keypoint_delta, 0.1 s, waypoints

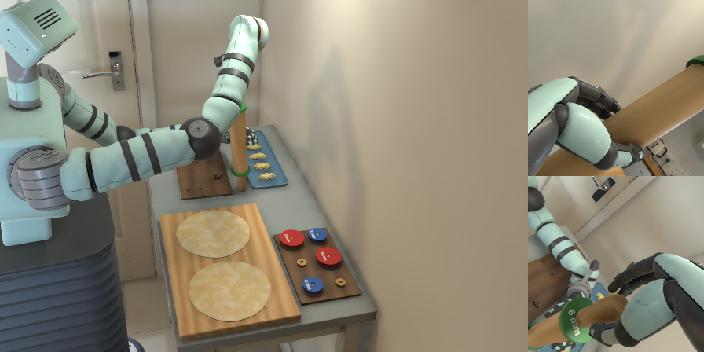R -55 631 1345, 7 100 6, -37 -3 93, 39, tips 12 13 104, 18 65 105, 4 65 105. L -41 800 1364, -11 -26 -96, -99 7 10, 39, tips 15 -13 105, 18 -64 105, 3 -64 106. Base. Camera 979, 2 56 83, 100 -3 0

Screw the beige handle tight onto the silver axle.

R499500501526498513476503489t500500500i500501501m500501500 L499502502516499498487501501t501475494i499514497m500510497 B500499500
